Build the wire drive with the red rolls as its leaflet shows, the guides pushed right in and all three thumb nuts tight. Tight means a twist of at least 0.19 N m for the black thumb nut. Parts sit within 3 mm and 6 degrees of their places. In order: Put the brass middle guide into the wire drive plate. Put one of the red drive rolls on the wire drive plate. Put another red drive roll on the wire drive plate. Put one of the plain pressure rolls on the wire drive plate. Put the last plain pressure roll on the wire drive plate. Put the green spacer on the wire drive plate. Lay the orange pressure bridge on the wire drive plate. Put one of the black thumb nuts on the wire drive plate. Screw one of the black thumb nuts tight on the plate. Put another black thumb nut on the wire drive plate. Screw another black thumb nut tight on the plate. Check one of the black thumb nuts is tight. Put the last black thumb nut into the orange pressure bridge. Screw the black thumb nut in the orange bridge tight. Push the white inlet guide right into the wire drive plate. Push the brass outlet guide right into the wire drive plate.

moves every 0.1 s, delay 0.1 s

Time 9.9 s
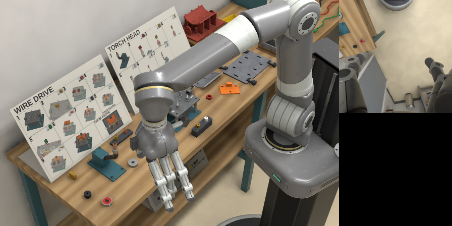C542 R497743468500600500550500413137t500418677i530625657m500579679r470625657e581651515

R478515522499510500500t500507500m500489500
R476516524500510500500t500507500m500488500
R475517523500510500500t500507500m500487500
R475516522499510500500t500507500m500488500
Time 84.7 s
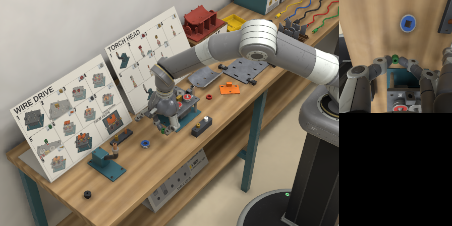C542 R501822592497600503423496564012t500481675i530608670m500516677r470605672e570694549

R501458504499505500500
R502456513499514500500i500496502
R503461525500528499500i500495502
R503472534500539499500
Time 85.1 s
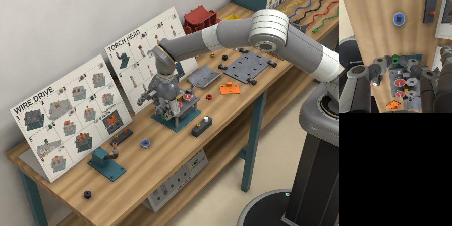C542 R502804596497600502435496576012t500481675i530603673m500516677r470605672e576686549

R503485539500543499500i500495502e490513501
R504494541500545499500i500495502
R504499540500545500500
R504500540500545500500
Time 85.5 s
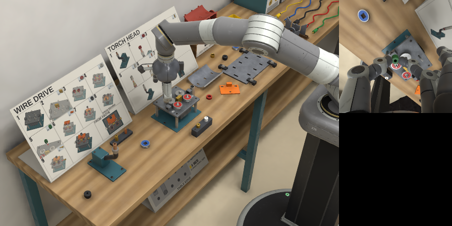C542 R503798613500600503496497600012t500481675i530597675m500516677r470605672e573690550

R504500540500545500500
R504504536501539500500
R503511526501528500500
R502512515500517501500
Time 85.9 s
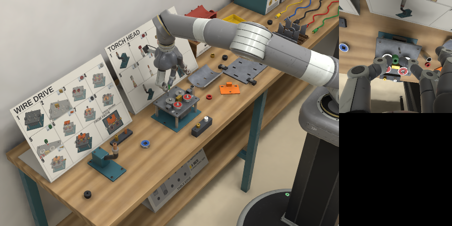C542 R505799629503600503556496583012t500481675i530595676m500516677r470605672e566699555

R501506507500507501500
hold
R500499499
hold
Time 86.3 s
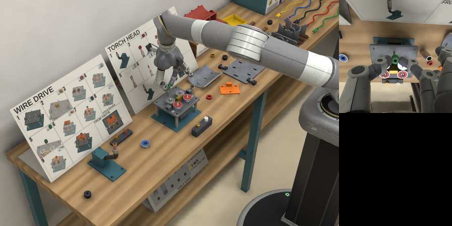C542 R505802632502600502564497576012t500481675i530595676m500516677r470605672e564703558

hold
R500501499
R500502499
R500506499
R500509500
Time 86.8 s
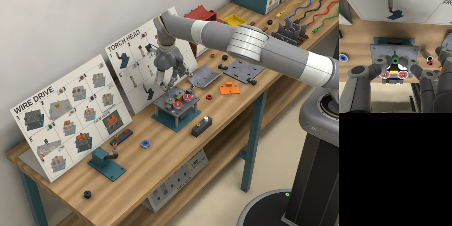C542 R505802632502600503564497577012t500481675i530595676m500516677r470605672e564703557

R500510500
R500510500
R501510500
R501511500
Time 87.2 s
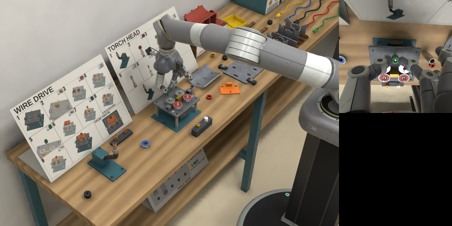C542 R505806632502600502564497577012t500481675i530595676m500516677r470605672e563705558

R500510500
R500509500
R500505500
R500502500
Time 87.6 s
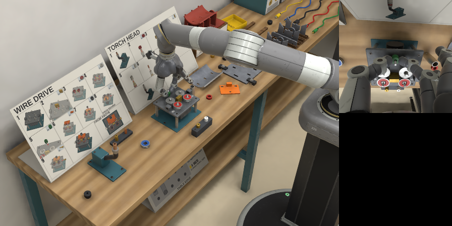C542 R505811632502600502564497577012t500481675i530595676m500516677r470605672e562707558

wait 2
R500501500t500505498m500491497r500501499
Rt500499500m500499500r500501500
Rt500498500m500501500
Rt500497500m500503500r500502499
Rt500496500m500504500
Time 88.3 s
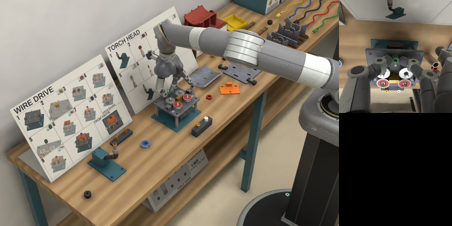C542 R505811632502600502564497577014t500480675i530595676m500518678r470604673e562707558

Rt500494501i500508496m500506500r500506496
R500500500t500493501i500518490r500511492
Rt500492501i500520488r500513490
Rt500493501i500519487r500513490
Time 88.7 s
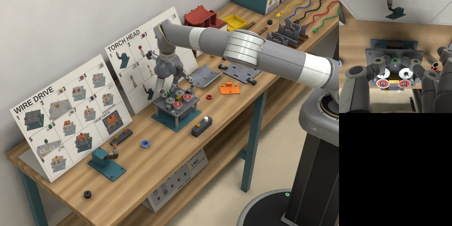C542 R505811632502600502564497577023t500477675i530602672m500523678r470610669e562707558

Rt500494501i500512491r500509492
Rt500495501i500508494r500506495
Ri500505496r500503497
R500494499r500502498
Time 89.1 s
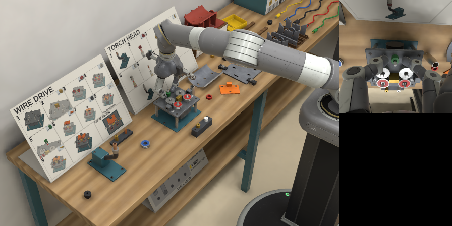C542 R505811632502600502564497577029t500472676i530621660m500524678r470622659e562707558

R500485499
R500474500t500502500i500501499
R500467500t500504500
R500467500e506488497
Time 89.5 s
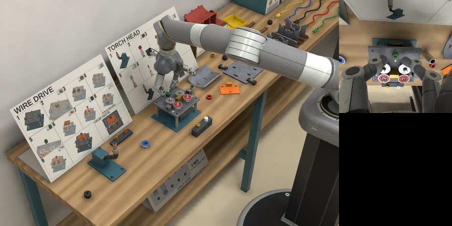C542 R505805631502600503564497577031t500469676i530624657m500524678r470624657e563704557

R500472500
R500481500
hold
hold
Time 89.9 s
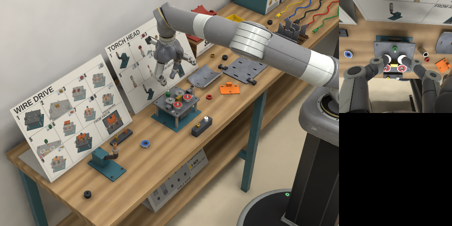C542 R505792631502600503564497577028t500473676i530624657m500524678r470624657e566699557

R500500500
hold
B497500500
B489500500
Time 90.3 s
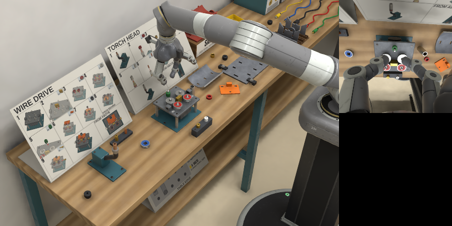C542 R505792632502600503564497577028t500473676i530624657m500524678r470624657e566699557

B477500500
B466500500
B456500500
B448500500
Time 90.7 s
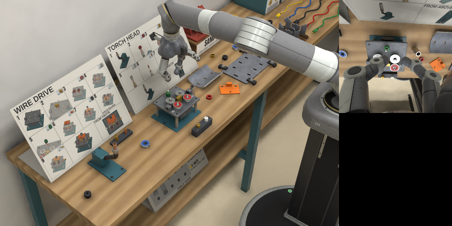C542 R510792639502600503564496577028t500473676i530624657m500524678r470624657e571699564

B441500500
R501500501 B437500500
B436500500
B437500500
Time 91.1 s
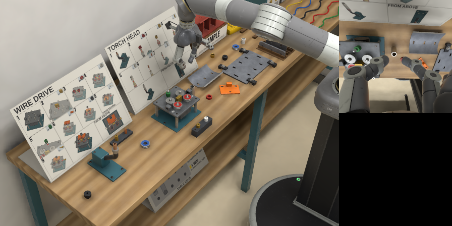C542 R526792659502600503564497577028t500473676i530624657m500524678r470624657e587699584

B440500501
B446500501
B453500500
B463500500
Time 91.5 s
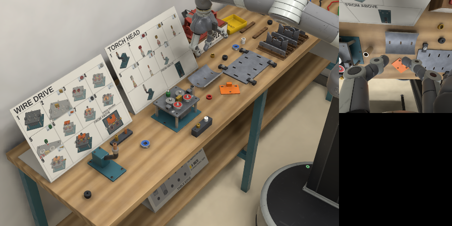C542 R542792680502600502564497577028t500473676i530624657m500524678r470624657e603699605

B473500500
B485500500
B495500497
B501500486
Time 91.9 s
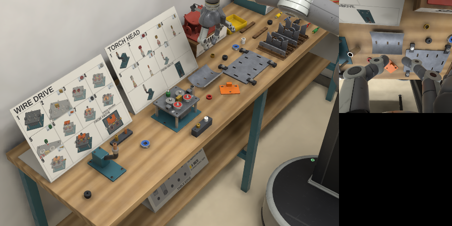C542 R549792690502600502564497577028t500473676i530624657m500524678r470624657e610699615

B501500471
R501500502 B500500456
R502500503 B500500444
B500500435
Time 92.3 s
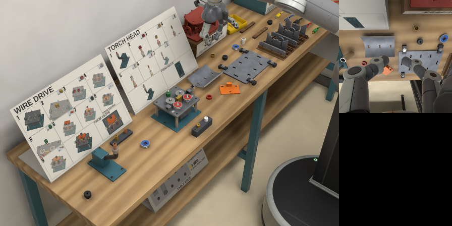C542 R554792702502600503570496572028t500473676i530624657m500524678r470624657e609699623

R500500500 B500500432
B500500433
B500500438
B500500446
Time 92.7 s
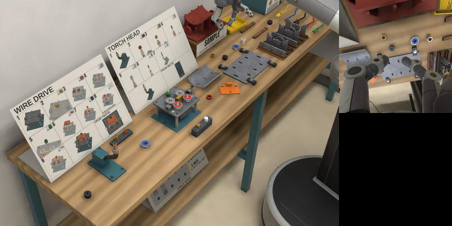C542 R571792732503600502583497556028t500473676i530624657m500524678r470624657e608699643

B500500458
R499499499 B500500473
B500500489
R498500498
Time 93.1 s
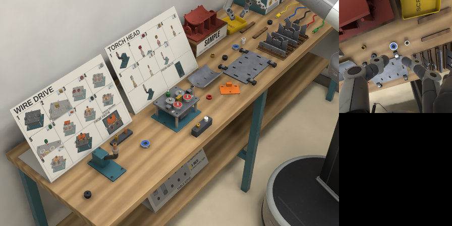C542 R584792748503600501590497544028t500473676i530624657m500524678r470624657e610699656

hold
hold
hold
R501496491500488500500
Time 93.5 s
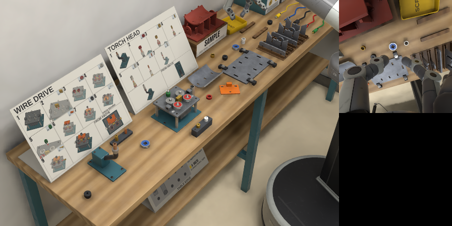C542 R584792748503600501590497544028t500473676i530624657m500524678r470624657e609699656

R502494481500474500500
R504497473500463500500
R505504470500457500500
R504507469500455500500
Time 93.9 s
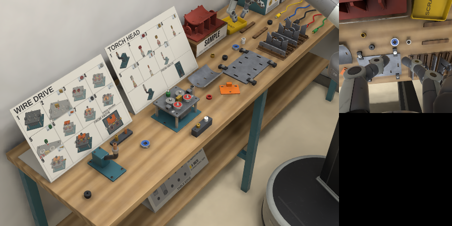C542 R585791741502600502569497573028t500473676i530624657m500524678r470624657e613691651

R504508468500454499500
R504507467500454499500
R504507467500454500500
R504507468500455500500
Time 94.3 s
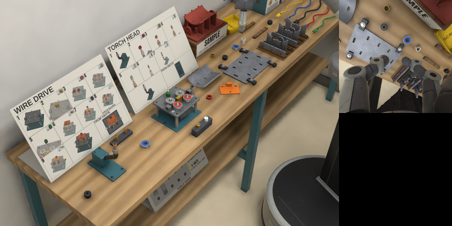C542 R587795727500600504505496600028t500473676i530624657m500524678r470624657e622679645

R505508469500455500500
R504508469500455499500
R502508469500455499500
R500508470499454500500
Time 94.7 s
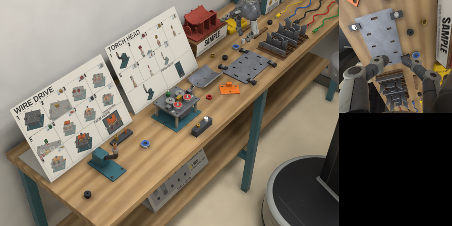C542 R589798713498600504438496579028t500473676i530624657m500524678r470624657e632669644

R499508470499454500500
R496509471500455500500
R493509472500455500500
R491510473500455500500
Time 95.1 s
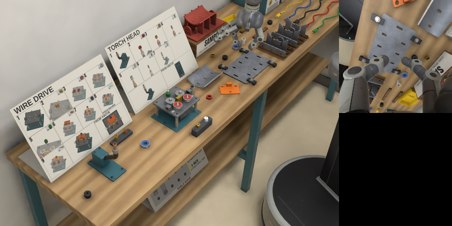C542 R588802700496600501402496519028t500473676i530624657m500524678r470624657e639665645

R489510474499455500500
R487511474499454500500e496503504
R485511475500454500500
R483511474500455500500
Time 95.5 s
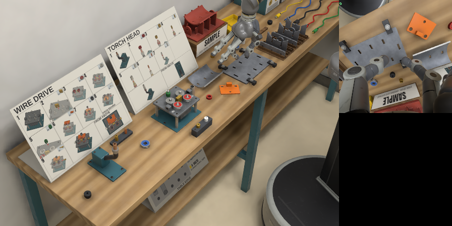C542 R583806688496600498413496450028t500473676i530624657m500524678r470624657e639665647

R482511475500455500500
R481511476499454500500
R482512476499456500500
R486516481500465501500
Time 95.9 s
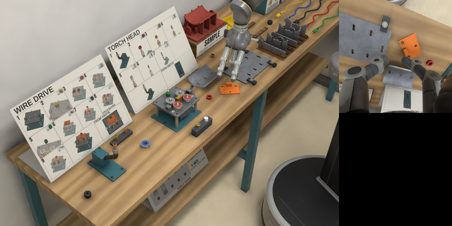C542 R576811676499600496467496406028t500473676i530624657m500524678r470624657e635668650

R490518486500475501500
R494512492500487500500
R498504498
hold
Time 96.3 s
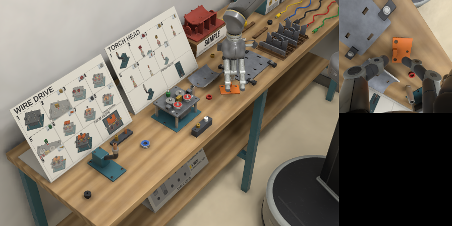C542 R571818670501600496507496400028t500473676i530624657m500524678r470624657e630673652

hold
R500512500
R500524499
R500525499
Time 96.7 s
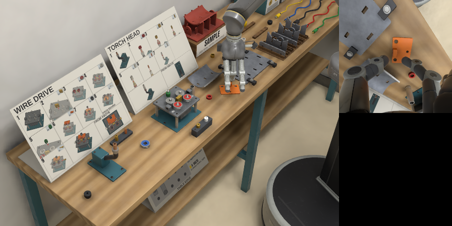C542 R571820670501600496507496400028t500473676i530624657m500524678r470624657e629674652

R500518500
R501510500
hold
hold
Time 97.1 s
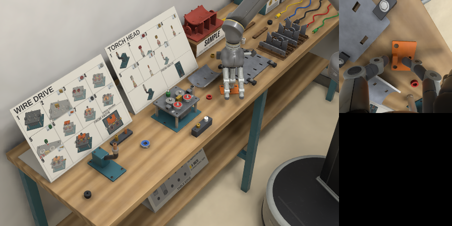C542 R571828670501600496506496400028t500473676i530624657m500524678r470624657e625679654

hold
Rt500506500m500495500
hold
Rt500506500m500495500
Rt500506500m500495500
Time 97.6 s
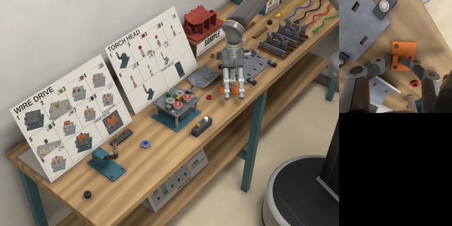C542 R571829670501600496506496400020t500477676i530624657m500520678r470624657e625679654

Rt500506500m500495500
Rt500506500m500495500
Rt500501500m500495500
Rt500501500m500499500
Rt500508497i500497502m500489496r500497502
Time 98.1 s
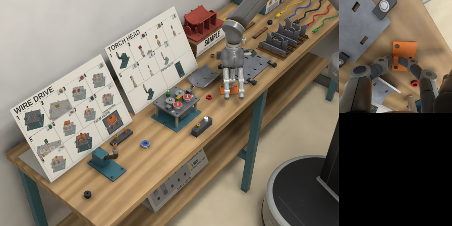C542 R571828670501600496506496400009t500482677i530624657m500515679r470624657e625679654

Rt500515493i500493506m500479490r500493506
Rt500520490i500492506m500472485r500492506
Rt500519491i500492506r500492506
R500498500i500492506m500472486r500492506
R500497500i500492505r500492505
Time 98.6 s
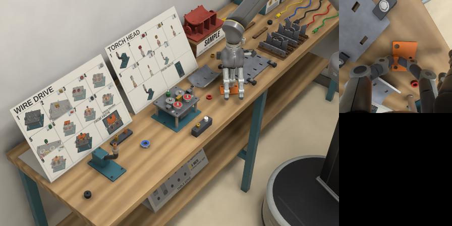C542 R571829670501600496506496400005t500485675i530615664m500514677r470615664e625679654

R500495500i500492505r500492505
R500492500i500492505r500492505
R500489499i500493504r500493504
R500487500i500493504r500493504
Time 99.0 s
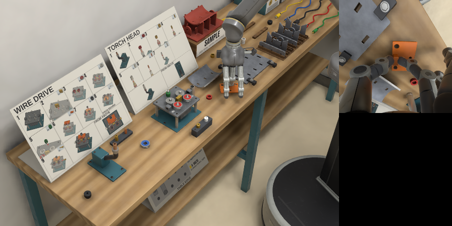C542 R571826670501600496506496400005t500485675i530606670m500514678r470606670e626677654

R500486500i500493504r500493504
R500484500499500500500
R500483500i500494503r500494503
R500483500
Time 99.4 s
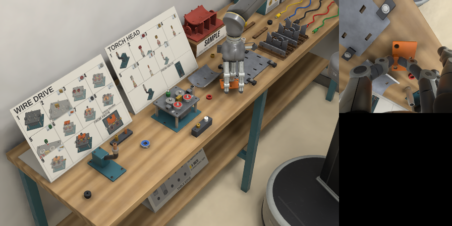C542 R571819670500600495506495400005t500485675i530599674m500514678r470599674e629674653

R500487500
R500494500
hold
hold
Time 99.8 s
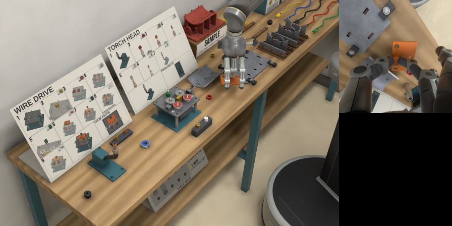C542 R571815670500600495506495400005t500485675i530595676m500514678r470595676e632671652

hold
B499500499
B493500499
B484500500
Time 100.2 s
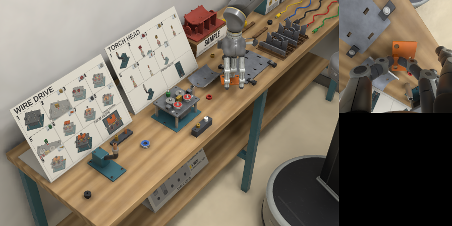C542 R571815670501600495506495400005t500485675i530595676m500514678r470595676e632671652

B481500500
B488500500
R499500499
hold
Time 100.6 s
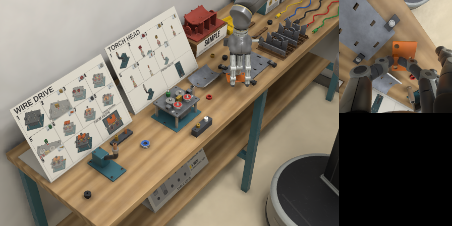C542 R577815674500600495506495400005t500485675i530595676m500514678r470595676e638671655

hold
hold
hold
hold
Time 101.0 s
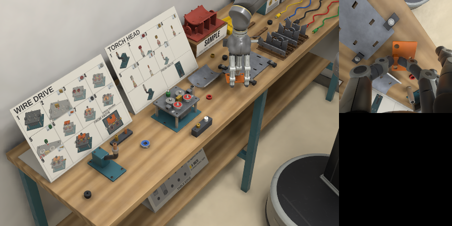C542 R577815673500600495506495400005t500485675i530595676m500514678r470595676e638671655

hold
hold
R494490495500507500500
R485481489500516500500
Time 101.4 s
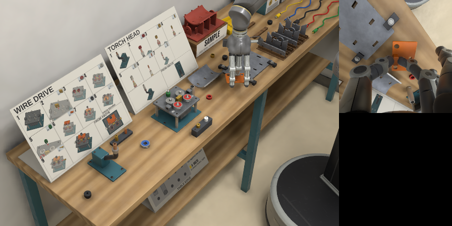C542 R577815673501600495505495400005t500485675i530595676m500514678r470595676e638671655

R474477481500528500500
R465478474500538500500
R459478470500543500500
R458478469500545500500
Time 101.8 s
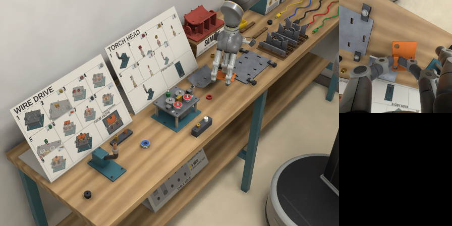C542 R564805663498600496458495409005t500485675i530595676m500514678r470595676e637670646

R458479469500545500500
R457482468500546500500
R456488467500546500500
R455492467500546500500
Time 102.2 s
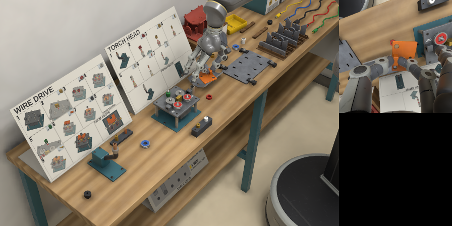C542 R545796649496600498409496458005t500485675i530595676m500514678r470595676e630674632

R455497467500545501500
R455500468500544501500
R456502468500543501500
R458504470500541501500
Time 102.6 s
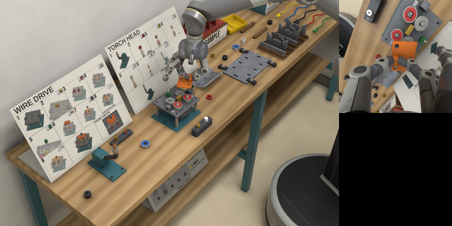C542 R525795635497600501404496526005t500485675i530595676m500514678r470595676e619688619

R468509477500531501500
R479514485500520501500
R489510494500511501500
hold
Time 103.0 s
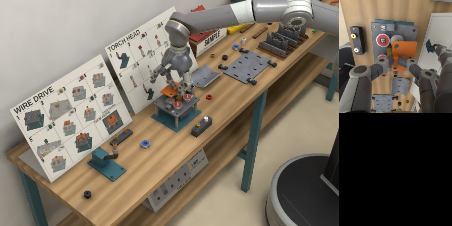C542 R513800625498600503423496563005t500485675i530595676m500514678r470595676e610705612

R500499501
hold
R500500500
R500504500
